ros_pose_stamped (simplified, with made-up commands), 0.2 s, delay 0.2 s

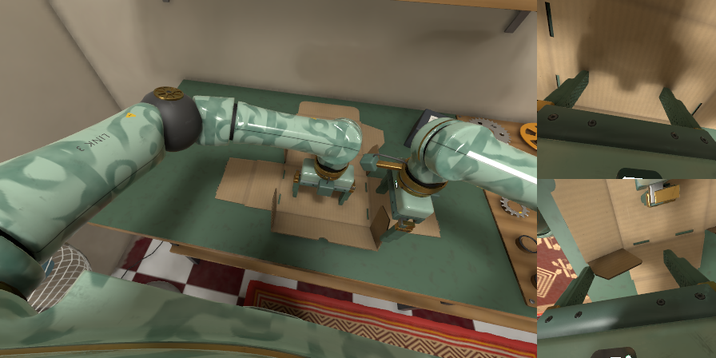R 396 -190 79, -1 1 -100, 100 1 -1, 107. L 446 -53 15, 0 0 -100, 1 -100 0, 109. Base. Head 12 57. Camera 137 16 529, 54 11 -83, 21 -98 0
right_pose: {position: {x: 0.3961, y: -0.1902, z: 0.0794}, orientation: {x: -0.703, y: -0.711, z: 0.000, w: 0.008}}
right_gripper: {position: 0.1072}
left_pose: {position: {x: 0.4456, y: -0.0530, z: 0.0147}, orientation: {x: -1.000, y: -0.007, z: 0.001, w: 0.000}}
left_gripper: {position: 0.1092}
base: {forward: 0.0000, left: 0.0000, turn_left: 0.000}
head: {pan: 0.207, tilt: 0.988}

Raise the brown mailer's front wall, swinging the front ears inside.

right_pose: {position: {x: 0.4314, y: -0.1908, z: 0.0876}, orientation: {x: -0.703, y: -0.711, z: -0.006, w: 0.002}}
right_gripper: {position: 0.0892}
left_pose: {position: {x: 0.4452, y: -0.0530, z: -0.0003}, orientation: {x: -1.000, y: -0.007, z: 0.006, w: 0.004}}
left_gripper: {position: 0.1100}
base: {forward: 0.0000, left: -0.0001, turn_left: 0.000}
head: {pan: 0.209, tilt: 0.987}
